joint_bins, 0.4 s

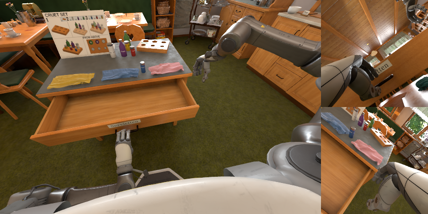R joints 58 79 -46 106 -103 72 -146, 588 -313 888, -11 -1 -99, 99 13 -11, 55, tips 13 15 134, 25 87 135, 7 87 135, -11 87 132. L joints 13 39 -90 119 -83 -96 99, 385 118 712, 86 5 -50, -50 -3 -86, 28, tips 15 -29 134, 25 -73 136, 7 -73 135, -11 -73 131. Torso joints 562. Base. Camera 127 -14 1254, 61 -10 -79, -17 -99 0

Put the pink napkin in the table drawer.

128 128 128 128 128 128 128 137 128 128 128 128 128 128 128 128 128 128 128 128 131 136 133 151 125 129 112 68 128 128 128 128 128 128 128 128 128 128 128 128 128 128 128 128
